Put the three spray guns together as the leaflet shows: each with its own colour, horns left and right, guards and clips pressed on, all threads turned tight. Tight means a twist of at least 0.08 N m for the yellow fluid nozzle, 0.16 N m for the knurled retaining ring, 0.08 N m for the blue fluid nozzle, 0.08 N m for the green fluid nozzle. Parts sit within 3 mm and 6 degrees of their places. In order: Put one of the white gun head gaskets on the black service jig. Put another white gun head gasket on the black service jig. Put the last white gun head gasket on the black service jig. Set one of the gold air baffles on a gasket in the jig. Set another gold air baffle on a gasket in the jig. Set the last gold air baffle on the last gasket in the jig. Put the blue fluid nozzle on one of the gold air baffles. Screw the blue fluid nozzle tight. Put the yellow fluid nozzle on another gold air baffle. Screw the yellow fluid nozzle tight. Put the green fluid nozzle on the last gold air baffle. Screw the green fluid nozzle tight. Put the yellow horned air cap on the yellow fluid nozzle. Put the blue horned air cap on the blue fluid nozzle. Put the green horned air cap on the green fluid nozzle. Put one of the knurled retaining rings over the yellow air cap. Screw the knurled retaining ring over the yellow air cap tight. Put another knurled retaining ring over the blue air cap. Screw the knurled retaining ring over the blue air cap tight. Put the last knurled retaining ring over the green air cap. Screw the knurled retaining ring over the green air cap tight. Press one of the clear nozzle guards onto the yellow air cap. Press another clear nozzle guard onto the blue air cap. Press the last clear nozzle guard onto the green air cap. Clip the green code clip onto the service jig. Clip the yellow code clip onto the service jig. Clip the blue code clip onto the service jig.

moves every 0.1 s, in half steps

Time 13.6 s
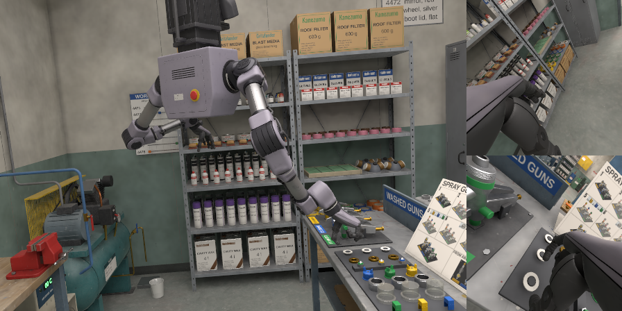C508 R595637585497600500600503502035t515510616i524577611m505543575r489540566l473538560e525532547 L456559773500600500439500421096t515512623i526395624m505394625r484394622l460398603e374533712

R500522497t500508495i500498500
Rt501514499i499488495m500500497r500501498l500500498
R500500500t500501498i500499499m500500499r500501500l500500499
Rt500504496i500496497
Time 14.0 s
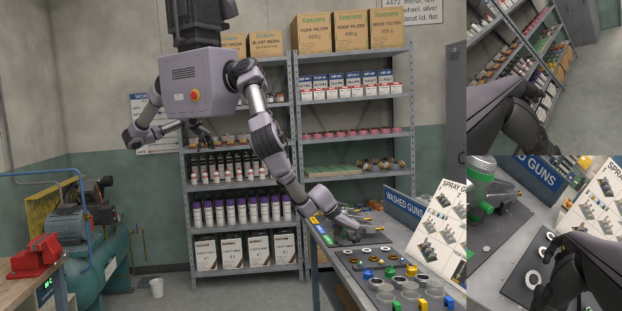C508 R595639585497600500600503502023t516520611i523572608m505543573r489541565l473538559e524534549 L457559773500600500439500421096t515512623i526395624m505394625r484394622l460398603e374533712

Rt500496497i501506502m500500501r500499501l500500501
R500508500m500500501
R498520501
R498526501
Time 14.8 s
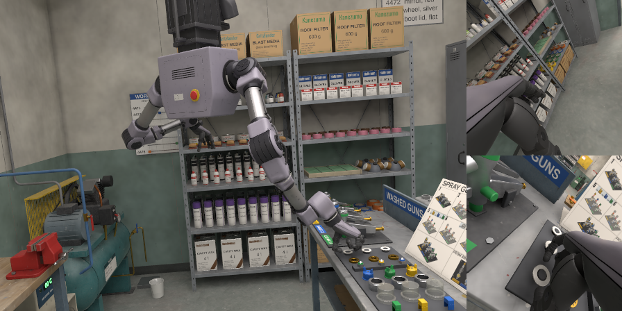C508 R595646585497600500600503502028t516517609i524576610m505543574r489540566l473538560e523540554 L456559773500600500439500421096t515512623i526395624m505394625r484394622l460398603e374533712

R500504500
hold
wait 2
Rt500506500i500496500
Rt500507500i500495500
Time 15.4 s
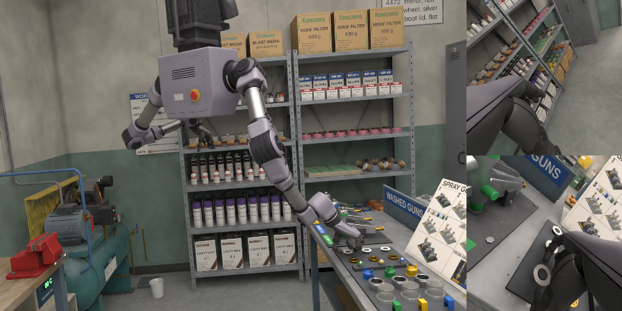C508 R595646585497600500600503502024t516520609i523574610m505543574r489540566l473538560e523540555 L457559773500600500439500421096t515512623i526395624m505394625r484394622l460398603e374533712

Ri500495500
Ri500495500
Ri500495500
Ri500495500
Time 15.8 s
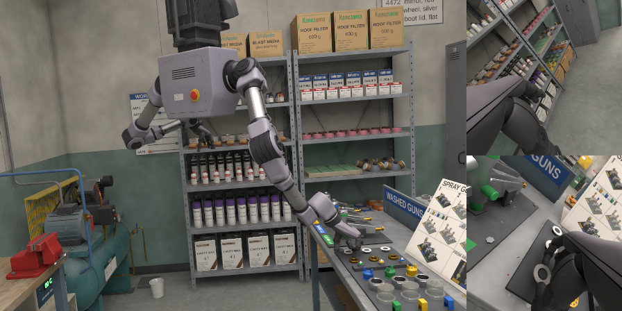C508 R595646585497600500600503502017t516524609i523568610m505543574r489540566l473538560e523540555 L456559773500600500439500421096t515512623i526395624m505394625r484394622l460398603e374533712

Rt499502500i499495500
Rt500499499i500499499
Rt500502498i500497498m500500498r500501498l500500498
Rt501503498m500500497r500500497
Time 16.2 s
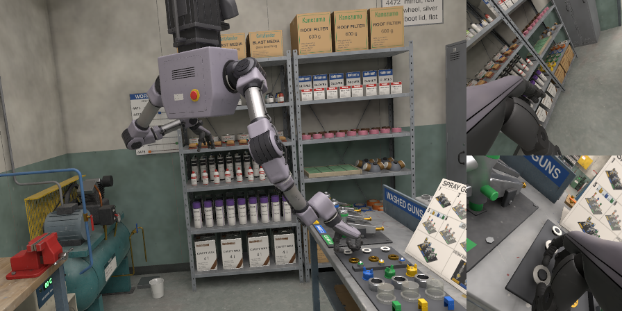C508 R595646585497600500600503502016t516524608i523566609m505543573r489540565l473538559e523540555 L456559773500600500439500421096t515512623i526395624m505394625r484394622l460398603e374533712

R500498500t501505499i500496499m500500497r500500497l500500497
R500494500t500505499i499495499m500500497r500500497
R500486500t500505499i499494498m500500497r500500497l500500498
R500478500t500507498i499493497m500500497r500500497l500500498
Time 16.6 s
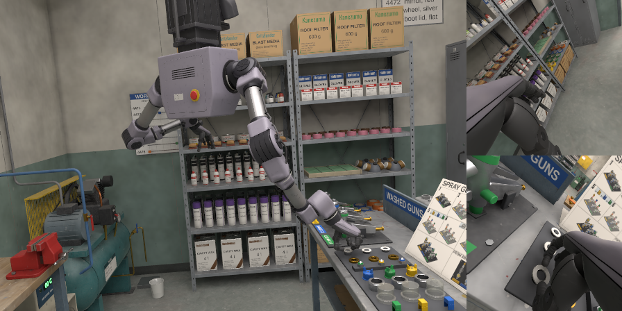C508 R595644585497600500600503502015t515525608i523565610m505543569r489540561l473538556e523539554 L456559773500600500439500421096t515512623i526395624m505394625r484394622l460398603e374533712

R502466509t501507498m500500497r500500497l500500498
R501450527500498500500i499492497m500500497r500501497l500500498
R501436547500496500500m500500497l500501498
R503426562500494500500
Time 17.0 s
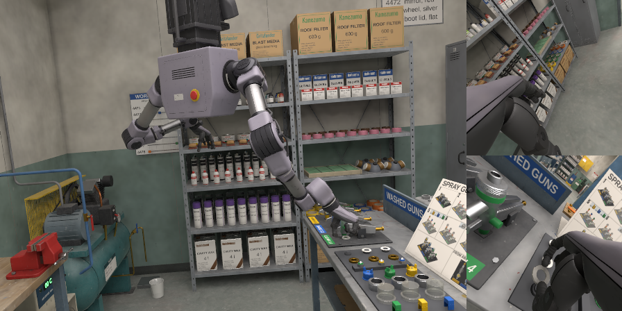C508 R596632592498600500600502504014t515525609i522565610m505543566r488541558l473538553e524534549 L456559773500600500439500421096t515512623i526395624m505394625r484394622l460398603e374533712

R504424573501492502500m500501497r500501498l500501498
R503426579500492500500
R503432584500492500500
R503438592500490500500t501508497m500501499r500501499l500501499
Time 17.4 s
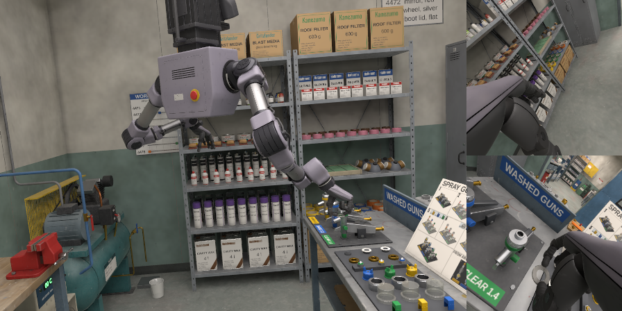C508 R596616610497600500599503510015t515525609i522565610m505545563r488542556l473539552e527532548 L456559773500600500439500421096t515512623i526395624m505394625r484394622l460398603e374533712

R506444595500490500500
R507454596500490500500
R508464601500488500500
R509474602501488502500
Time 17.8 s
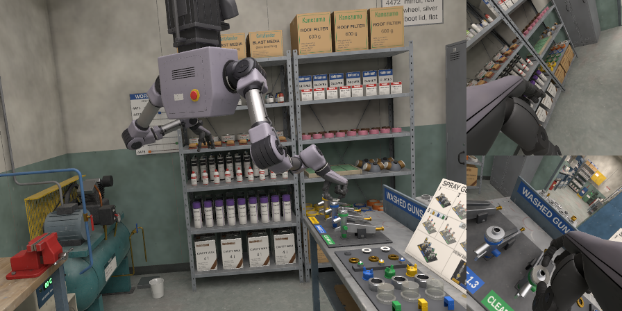C508 R597607631498600500598502518015t515525609i522565610m505545563r488543555l472540551e525544560 L456559773500600500439500421096t515512623i526395624m505394625r484394622l460398603e374534712

R510480607501488502500
R511484611500490500500
R511490611500490500500
R511498608500490500500
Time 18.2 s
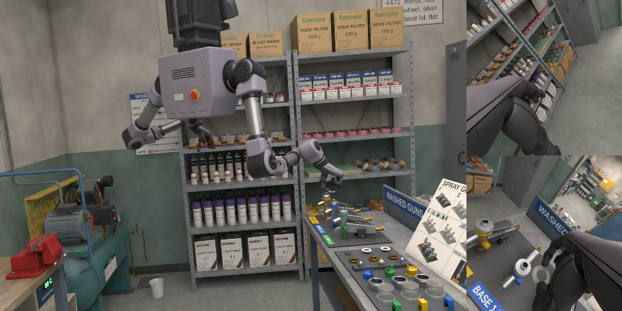C508 R600604655497600500596503526015t515525609i522565610m505545563r488543555l472540551e521558586 L456559773500600500439500421096t515512623i526395624m505394625r484394622l460398603e374534712

R511502608500490500500
R510506609500490500500
R511510611502490499500
R510514607502492499500
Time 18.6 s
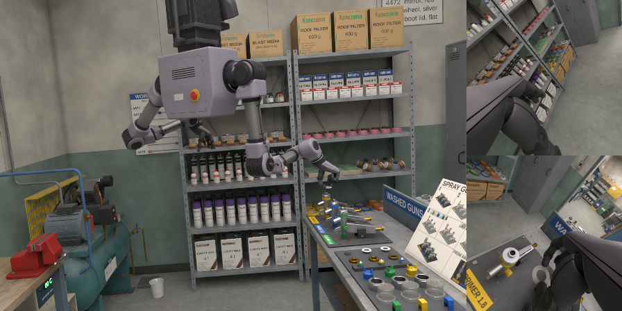C508 R602606679497600500594503533015t515525609i522565610m505545563r488543555l472540551e521562612 L456559773500600500439500421096t515512623i526395624m505394625r484394622l460398603e374534712

R507520593500494500500
R507524576500496500500
R504526548
R502528519
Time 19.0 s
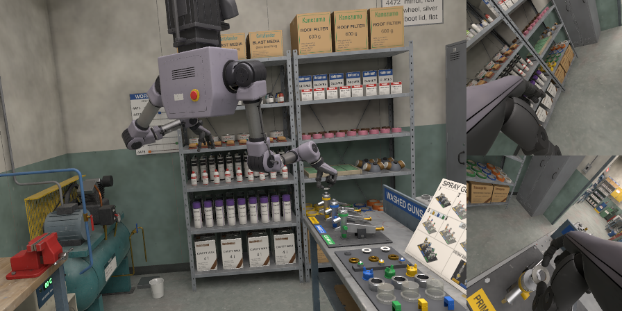C508 R603611694497600499593503536015t515525609i522565610m505545563r488543555l472540551e523560628 L457559773500600500439500421096t515512623i526395624m505394625r484394622l460398603e374534712

R500522503
R500510497
hold
R500500500
hold
R500502500
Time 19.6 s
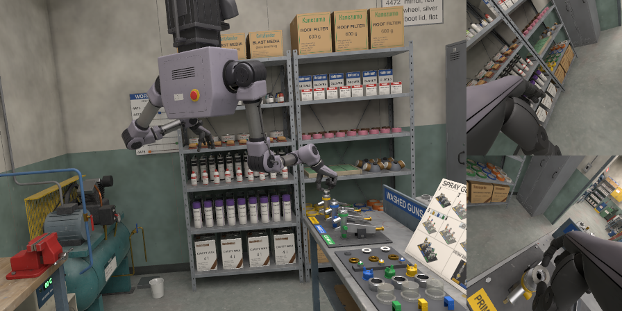C508 R603613693497600499593503535015t515525609i522565610m505545563r488543555l472540551e523560628 L456559773500600500439500421096t515512623i526395624m505394625r484394622l460398603e374533712

R501506502499498498500
R501510502
R500510500
R502510499
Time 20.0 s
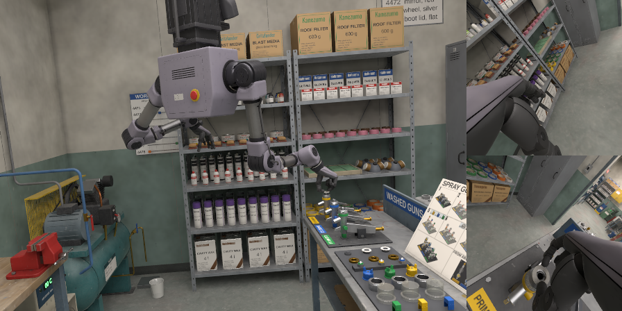C508 R603615694498600499593503536015t515525609i522565610m505545563r488543555l472540551e524560628 L456559773500600500439500421096t515512623i526395624m505394625r484394622l460398603e374533712

R500508500
R500500500
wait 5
R500498500t501506498i500494497
R500496500t500502499i500498499
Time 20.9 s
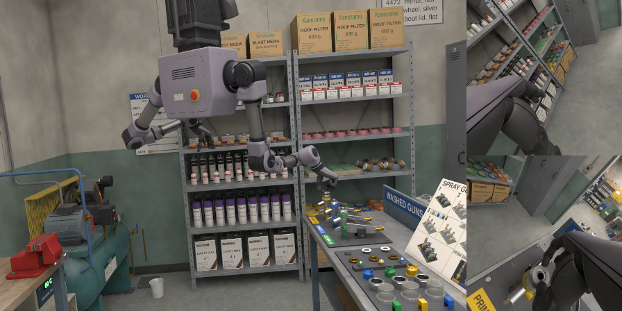C508 R603615694498600499593503536015t515525609i522565610m505545563r488543555l472540551e524560628 L457559773500600500439500421096t515512623i526395624m505394625r484394622l460398603e374533712

R497492500t500499500i500501500
R496490498
R496494498t500497500i500504500m500499502r500499502l500499502
Ri500505500m500498506r500499505l500499504
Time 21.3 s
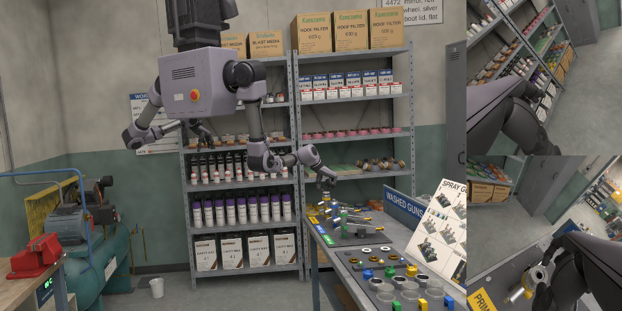C508 R603614693498600499593502536018t515523609i523567610m505545564r488542556l472539552e523560628 L456559773500600500439500421096t515512623i526395624m505394625r484394622l460398603e374533712

Rt500499500m500498507r500499505l500499504
Rm500499507r500499505l500499505
Rt500502500i500497500m500500507r500499507l500499505
R500502500502502499500t500505500i499495500
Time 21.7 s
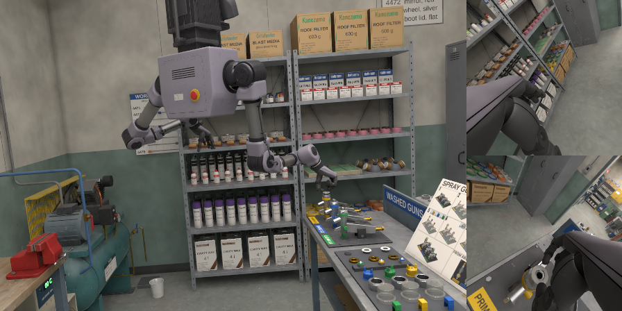C508 R603614693498600499593502536017t515524609i523568610m505543573r489540564l473538558e523560628 L457559773500600500439500421096t515512623i526395624m505394625r484394622l460398603e374533712

Ri499495500
R500504500
R501504502
R500508500t500499500
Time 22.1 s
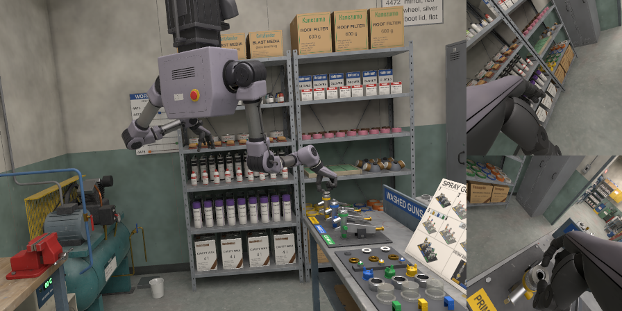C508 R603614694498600499593502535011t516528609i522564610m505543575r489540566l473538559e523560628 L457559773500600500439500421096t515512623i526395624m505394625r484394622l460398603e374533712

R499510498t500499499i500497499m500500499r500500499
R499512498t500499500i500500499
R498516497i500499500
R495518497t500503500i500498500l500500499
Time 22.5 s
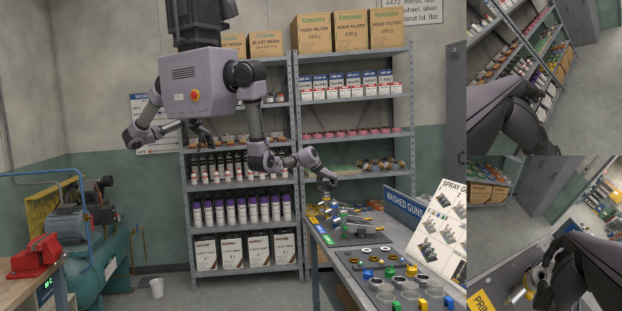C508 R603616694499600500593501536011t516527607i522562608m505543574r489540566l473538559e523560628 L457559773500600500439500421096t515512623i526395624m505394625r484394622l460398603e374533712

R495522497t501506499i500496499m500500497r500500497l500500497
R492524496t501507499i500495499
R491526495m500500497r500500497
R491528495m500500497r500500497l500500498
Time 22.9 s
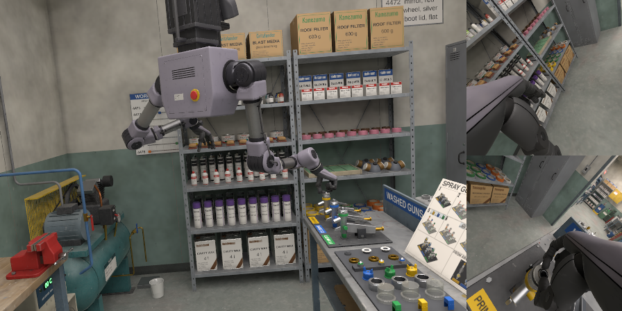C508 R603617694499600500593501536005t516531606i522558606m505543570r489541562l473538556e523560628 L457559773500600500439500421096t515512623i526395624m505394625r484394622l460398603e374533712

R492530493t500502501i500500502m500500497l500500498
R489532493t500501502i500501503m500500497r500500497l500500498
R489532493t500500502i500502503m500500497r500501498l500501498
R489532493498500504500t500499503m500501499r500501499l500501499
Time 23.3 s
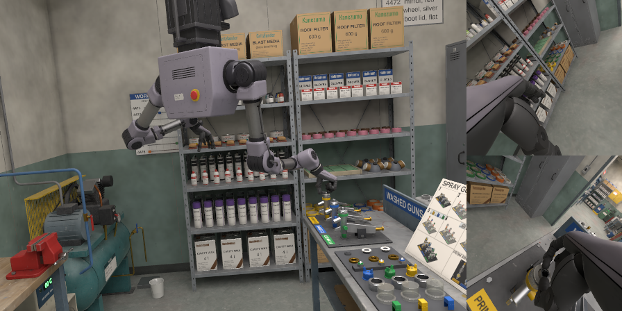C508 R603618694499600501593501536005t516531605i522559606m505543567r488541559l473538554e523560628 L457559773500600500439500421096t515512623i526395624m505394625r484394622l460398603e374533712

R497502500500500500500i500503503m500500501r500500501l500501501
Rt500498503m500500503r500500502l500500502
Rt500500502i500501502r500499503
Ri500500501m500500502l500499502
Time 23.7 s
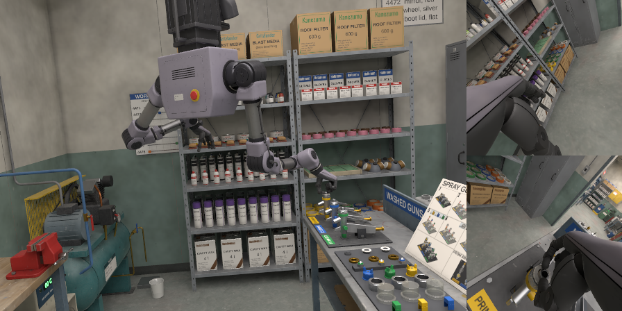C508 R603617694499600501593500536007t516530607i522560608m505544569r489540562l473538556e523560628 L457559773500600500439500421096t515512623i526395624m505394625r484394622l460398603e374533712

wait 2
R499504498m500500501
R499500498t500498501i500503501r500500501
R499492498t500492502i501510502m500500503r500500503l500500502
R499482498t500487501i502515501m500500504r500500504l500500503
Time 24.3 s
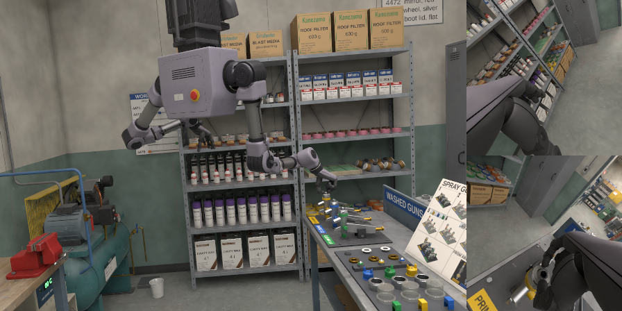C508 R602616694499600501593500535014t516526609i523566610m505543572r489540564l473538558e522560628 L456559773500600500439500421096t515512623i526395624m505394625r484394622l460398603e374533712

R500472500t500489501i501513501
R500468497t500493500i501507500
R506470478500502500500
R513474455500504500500
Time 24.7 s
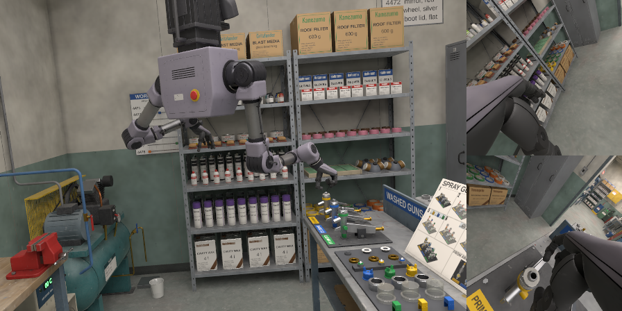C508 R603610691499600501594500535028t516517609i524576610m505543574r489540566l473538560e522561626 L456559773500600500439500421096t515512623i526395624m505394625r484394622l460398603e374533713

R520480431500508500500
R523486416500510500500
R526492403498512501500
R528498397498512501500
